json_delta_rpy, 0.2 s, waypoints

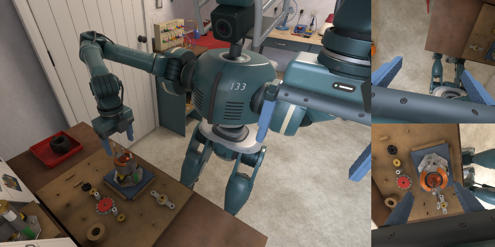R 378 -206 196, 1 0 -100, -100 1 -1, 76. L 380 258 448, 0 0 -100, 0 -100 0, 110. Base. Camera 635 229 640, -65 -45 -61, -58 82 1

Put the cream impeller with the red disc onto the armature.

{"right": {"position": {"x": 60.8, "y": 10.5, "z": 26.3}, "rotation": {"roll": -0.1, "pitch": 0.4, "yaw": 0.0}, "grip": 0.68}, "left": {"position": {"x": 0.3, "y": -0.2, "z": -0.1}}, "base": {"forward": -0.6, "left": 0.2, "turn_left": 0.0}}
